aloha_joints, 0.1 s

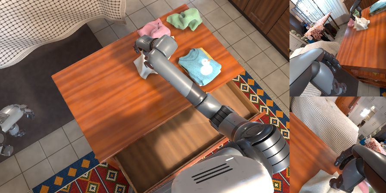R joints 20 16 -14 93 14 -66 11, 652 -198 885, 9 1 -100, 98 19 9, 34, tips 17 22 124, 26 72 125, 6 73 125, -15 73 121. L joints 29 95 -34 113 107 -46 -22, 542 340 1017, 1 0 -100, -72 70 -1, 40, tips 17 -19 123, 26 -75 125, 6 -75 125, -15 -76 121. Torso joints 693. Base. Camera 143 74 1834, 32 -17 -93, -50 -87 -1
[0.506, 1.661, -0.597, 1.974, 1.861, -0.799, -0.389, 0.41, 0.017, -0.019, 0.123, 0.026, -0.075, 0.125, 0.006, -0.075, 0.125, -0.015, -0.076, 0.121, 0.344, 0.286, -0.250, 1.628, 0.236, -1.149, 0.190, 0.35, 0.017, 0.022, 0.124, 0.026, 0.072, 0.125, 0.006, 0.073, 0.125, -0.015, 0.073, 0.121, 0.693, 0.000, 0.000, 0.000]

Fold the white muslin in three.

[0.506, 1.660, -0.597, 1.974, 1.862, -0.799, -0.390, 0.41, 0.017, -0.019, 0.123, 0.026, -0.075, 0.125, 0.006, -0.075, 0.125, -0.015, -0.075, 0.121, 0.341, 0.277, -0.266, 1.559, 0.241, -1.105, 0.178, 0.42, 0.017, 0.019, 0.124, 0.026, 0.074, 0.125, 0.006, 0.074, 0.124, -0.015, 0.075, 0.121, 0.693, 0.000, 0.000, 0.000]
